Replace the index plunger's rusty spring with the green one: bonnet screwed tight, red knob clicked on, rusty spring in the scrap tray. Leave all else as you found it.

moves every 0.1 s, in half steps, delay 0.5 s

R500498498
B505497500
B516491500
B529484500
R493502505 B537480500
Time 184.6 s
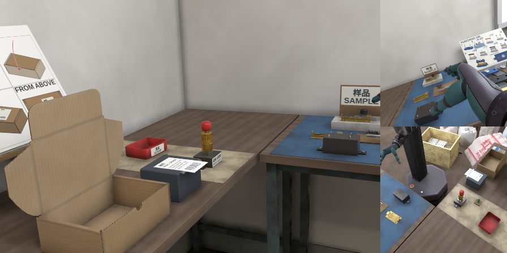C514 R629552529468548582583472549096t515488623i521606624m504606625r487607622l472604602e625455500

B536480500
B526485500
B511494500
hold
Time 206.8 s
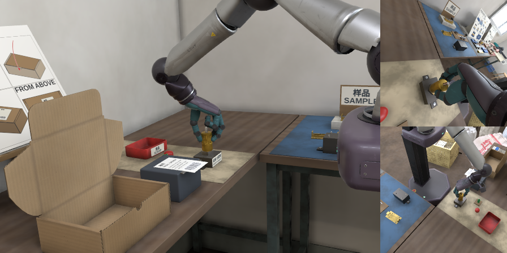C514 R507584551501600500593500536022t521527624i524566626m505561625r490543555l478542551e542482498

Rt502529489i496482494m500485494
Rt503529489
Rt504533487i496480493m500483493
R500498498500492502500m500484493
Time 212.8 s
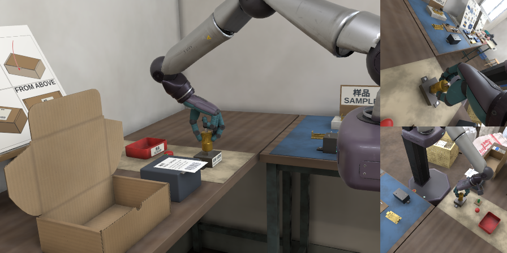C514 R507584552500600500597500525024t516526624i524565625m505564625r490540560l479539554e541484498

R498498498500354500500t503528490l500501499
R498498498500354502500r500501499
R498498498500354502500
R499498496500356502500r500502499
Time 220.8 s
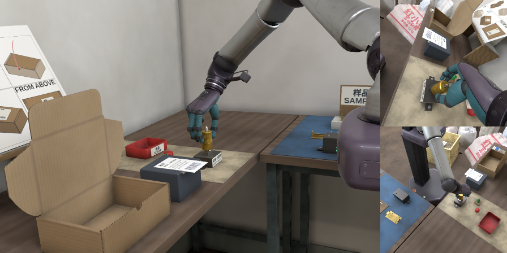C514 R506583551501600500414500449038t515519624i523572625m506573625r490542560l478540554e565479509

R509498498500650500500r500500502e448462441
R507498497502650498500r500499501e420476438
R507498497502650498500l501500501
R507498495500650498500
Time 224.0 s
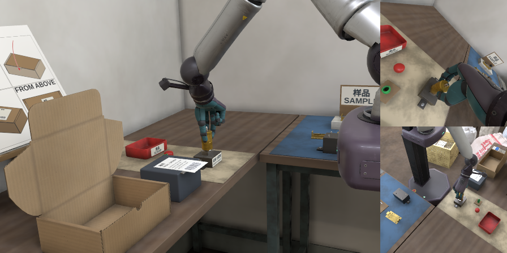C514 R507583552501600500504500600024t514526624i524565625m506564625r491541557l478541551e553464492

R497498495500354502500i498488496
R499498496500354502500t504525492
R501498496498356502500t504528491
R501498496498356502500t504530490i498487496
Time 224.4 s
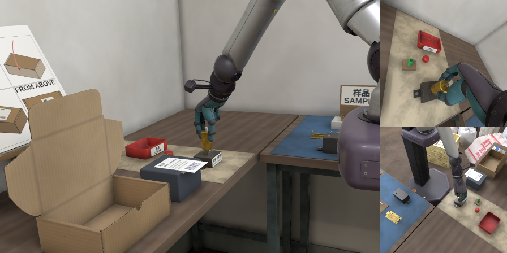C514 R506583552501600500438500578024t515525624i524565625m507564625r490542556l478542551e563461495

R501498496498356502500
R501498496498356502500
R501498496498356500500t504529490
R501498496498356500500
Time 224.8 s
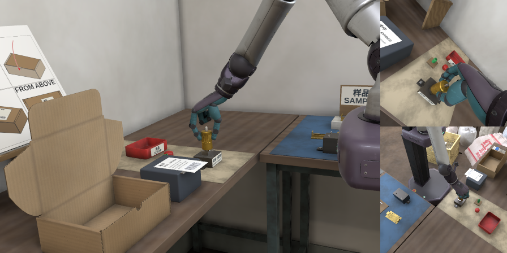C514 R506583552501600501400500508024t515525624i523564625m505563624r490542556l478542551e566467502

R501498496498374500500t502518495i499492497m500493497
Rt500503500i500498500m500499500
R501498496498484500500t500498500i500502500m500502500e484520499
R500498498500554500500t499496500i500504500m500504500
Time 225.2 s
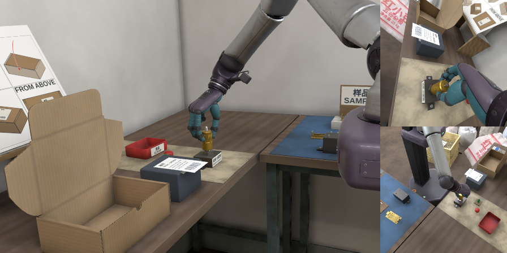C514 R506583552500600501426500432024t515525624i523565625m505563624r490542556l478542551e562483510

R500498498500604500500t500495500i500506500m500507500r500499501l500499501
R500498500500632502500t500497500i500506500m501507500r500497503l500499504
R500496500500644502500t500499500r500498506l500499503
R500496500500650500500t500501500i500501500l501499506e543392453
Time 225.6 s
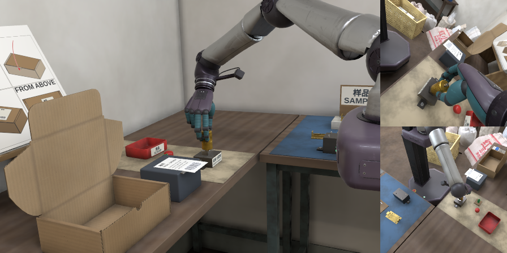C514 R506583551500600500469500405027t516523625i523566626m505564625r490542556l478542551e555495512

R502496500500652500500r500500503
R504496501502652500500t500501500m500500501r500500502l501499504
R506498501502652500500t500502500r500500502
R506498501502652500500r500500502
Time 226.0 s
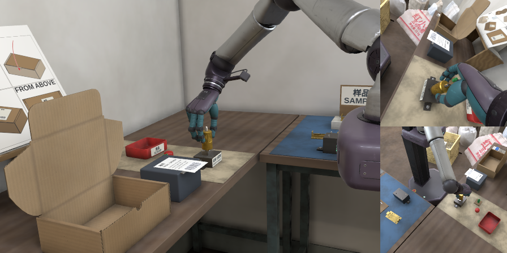C514 R506583551500600499414500449038t515519624i523573625m506572625r490540560l478540554e563481510

R508498500500650498500r500500502l500500501
R509498498500650498500t500502500r500500502e447472447
R507498497500650498500e432488452
R507498497500652498500t500501500
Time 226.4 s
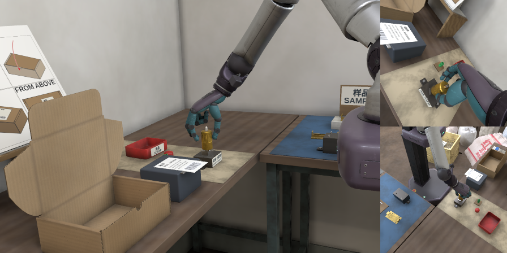C514 R505583552500600499405500530037t515520625i523572625m506572626r490540564l479539559e567466501

R507498495500652498500
R505500493500650498500
R504500489498650498500
R502500488498650498500t501502499
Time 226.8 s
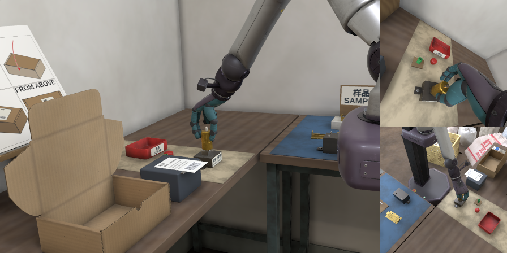C514 R506583553499600500458500591037t514521625i523572625m506572626r490540566l479539560e561461493

R502500490498650498500t502502499
R502500490498650498500
R500500490498644498500t501500500i500495500m500494500
R500500492498630500500t500499501
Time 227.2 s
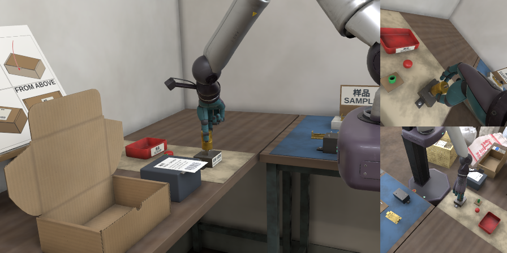C514 R507583553499600500530500595037t514520625i523572625m506572626r490540566l479539560e550465491

R500500492498604500500i500495500m500494500
R499498494498566500500i500495500m500495500
Rt500506499i500497500m500497499
R501498496498512500500t501516496i499493498m500493497r500501498l500500498
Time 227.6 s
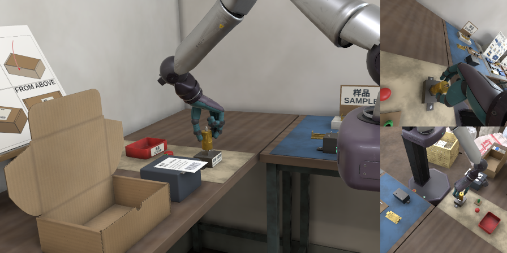C514 R507583552500600501594500534033t516522624i523570626m506569626r490540566l479539560e541479495

Rt502526492i498489496m500488494r500500497l501500497
Rt502527491i498486495m499486494
R500498498500498500500t502528491i498484495m499485494r500500497l501501497
R502498498500464500500r500500497
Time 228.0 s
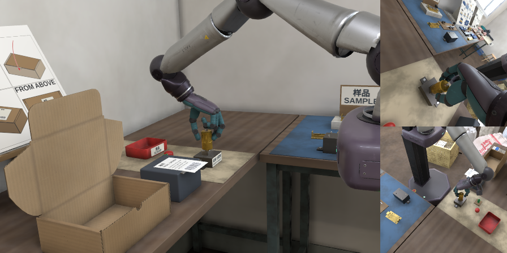C514 R507583551500600500600500497028t516523624i524566626m506566626r490540566l479539560e539489499

R502498498500420500500l500500498
R502498498500382500500r500500497l500500498
R500498498500364500500
R500498498500356500500t502528490i498486495r500501497l500501498
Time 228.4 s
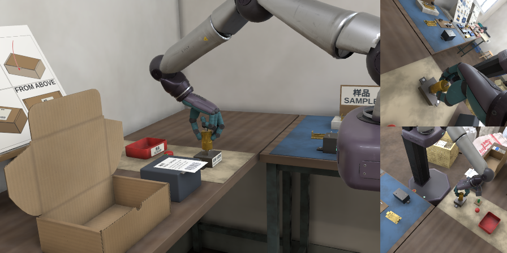C514 R507583551500600500600500497024t516526624i524566625m506564625r490540563l479539557e539490500

R500498498500354500500
R500498500500354500500
R498498500500356500500m500487494r500501499l500501498
R498498498500356502500
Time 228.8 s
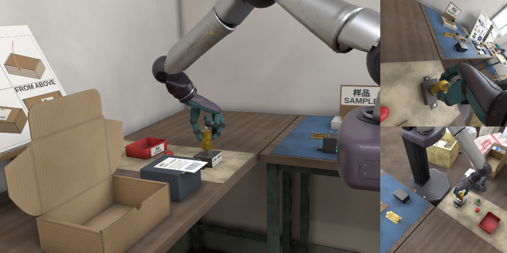C514 R507583552500600500582500557024t516526624i524565625m506564625r490540559l479540554e542478496

R498498498500356502500
R499498496500354502500r499501499
R499498496500354502500
R499498496500356502500
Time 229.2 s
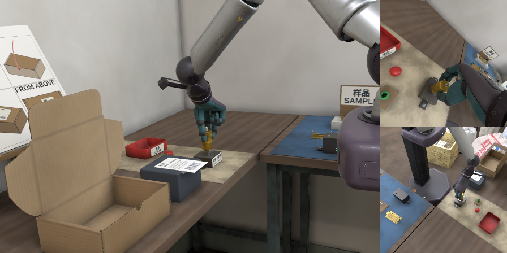C514 R507583552501600500524500597024t515525624i524564625m506563625r490541557l478541552e552465493

R499496496500356502500e524524533
R499496496500356502500
R501498496498354502500
R501498496498354502500
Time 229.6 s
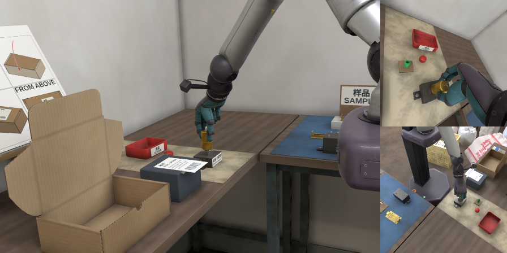C514 R506583552501600500438500578024t515525624i524564625m506563625r490542556l478542551e563461494

R501498496498354502500
R501498496498356502500e470598553
R501498496498356502500
R501498496498356502500
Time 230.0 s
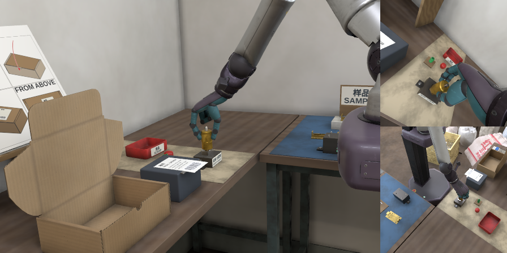C514 R506583552501600501400501508024t515525624i524564625m506563625r490542556l478542551e566466500

R501498496498358500500t503525492i498489497m500489496r500501500
R501498496498398500500t501511498i499495499m500495499
R501498496500450500500t500499500i500501500m500501500r500499500
R500498498500520500500t499497500i500502500m500503500r500499500
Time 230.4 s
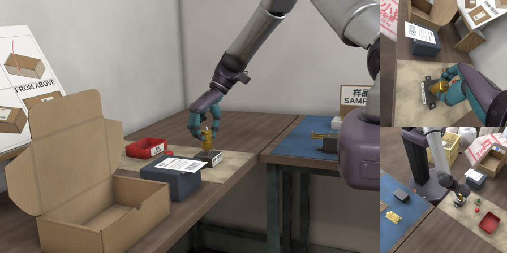C514 R506583552500600500426500432024t515525624i524564625m506563625r490542556l478542551e562480509

R500498498500580500500t500496500i500504500m500505500
R500498500500620502500t500496500i500507500m500508500r500500503l500499503e552406481
R500496500500640502500r500499504
R500496500500648500500t501500500r500497504l501498506
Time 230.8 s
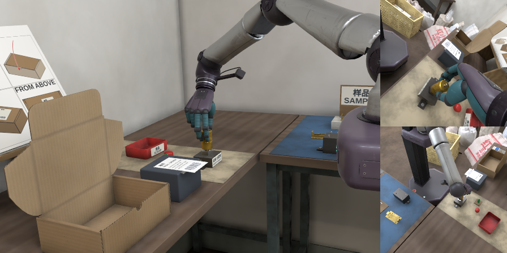C514 R506583551500600500470500405026t515524624i524565625m506564626r490543556l478542551e554494512

R502496500500652500500t500501500i499501500r500499506
R504498503500652500500t500502500l500500503
R504498501502652500500l500500502
R504498501502650500500r500500502l500500502
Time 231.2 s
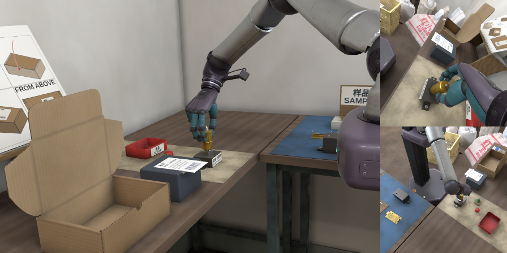C514 R506583551500600500426500433037t515519624i524572625m506572625r490541559l478541553e561482510

R506498499502650500500
R509498498500650498500r500500501
R509498498500650498500e446480453
R505496497500650498500e434496461
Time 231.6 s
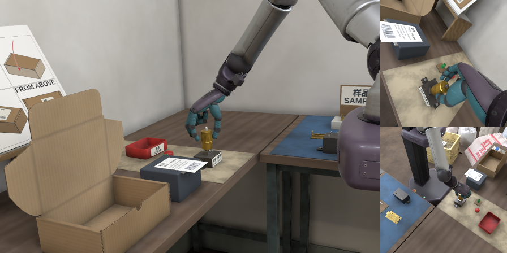C514 R505583552500600499401500510038t515520624i523573625m506573625r490540564l478540558e566467502

R507498495500650498500
R507498493500650498500
R506500491500650498500t501501500
R502500490498650498500
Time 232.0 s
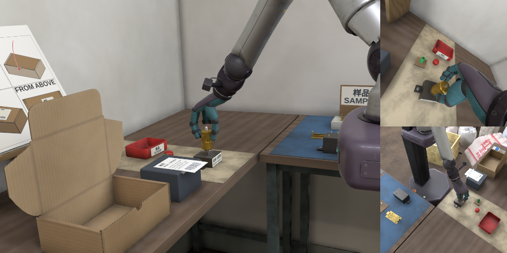C514 R506583552499600499449500586037t515521624i523573625m506573625r490540566l478539559e562461494

R500500490498650498500
R500500490498650498500
R500500490498650498500i500497500m500496500
R498500489498638500500i500491500m500495500
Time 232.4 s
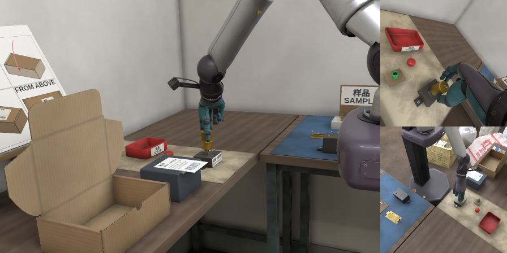C514 R507582553499600500520500598038t514520624i523573625m506573625r490540566l478539559e552464491

R498500491496620499500i500496500m500495500
R497500493496584499500i500495500m500495500
R499500496498548500500i501500500m500495500
Rt500505499i500497499m500498499
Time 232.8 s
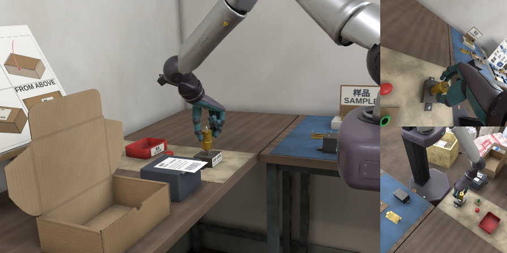C514 R507582552500600501591500542035t515521624i523571625m506571625r490540566l478539559e542477495

Rt501515497i499493498m500495497r500500498l501500498
Rt502525493i498488496m500490495r500500497
R501498496t502527491i498486496m500488495l501500497
Rt502527491i497484495m500487495r500500497
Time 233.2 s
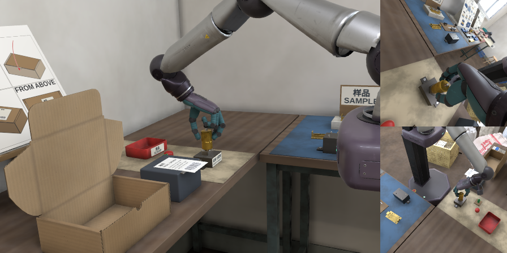C514 R507582552500600500600500498030t515521624i524567625m506566626r490540566l478539559e539489500

Rr500500497l501500498
R502498498500484500500i497484495l500500498
R502498498500444500500r500500497l500500498e500456478
R502498498500404500500
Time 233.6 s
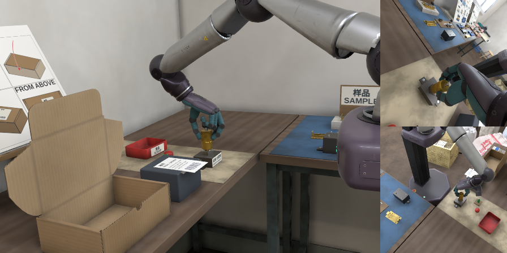C514 R506583551500600500600500496024t516526624i524566625m506565624r490540563l479540557e539490500

R502496498500378500500r500501497l500501498
R502498498500368500500
R500498498500364500500
R500498498500362500500r500501499l500501498
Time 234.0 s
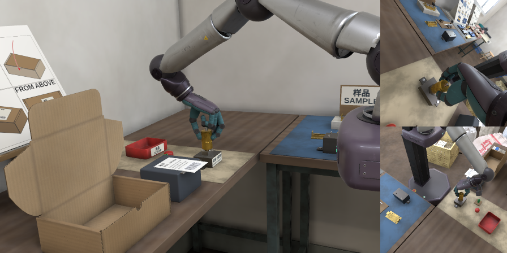C514 R506583551500600500600500506024t516526624i524565625m506565624r490540560l479540554e539488499

R500496498500362500500e557430478
R500496498500362500500
R500498498500364500500r500501499
R498498498500364502500
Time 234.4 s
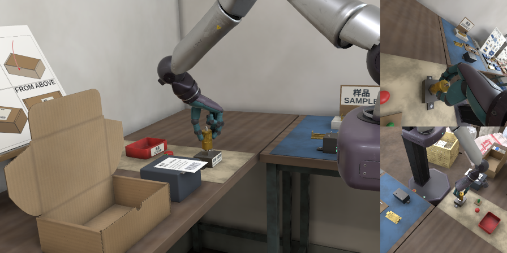C514 R507583552500600500572500569024t515526624i524565625m506564624r490541558l478541552e544473493

R498498498500364502500
R499498496500364502500
R499496496500362502500
R498496498500362502500e536522537
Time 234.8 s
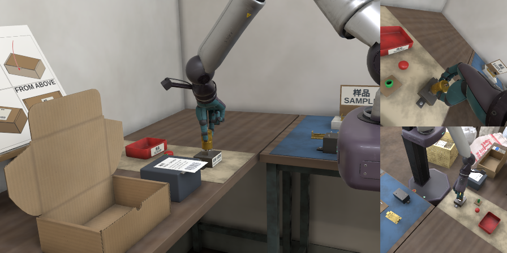C514 R507583552501600500494500600024t515526624i524565625m506564624r490542556l478541551e554463491

R499496496500362502500
R501496496500364502500
R501496496498364502500t504528490i498486496m499489496r499501499
R501496496498364502500
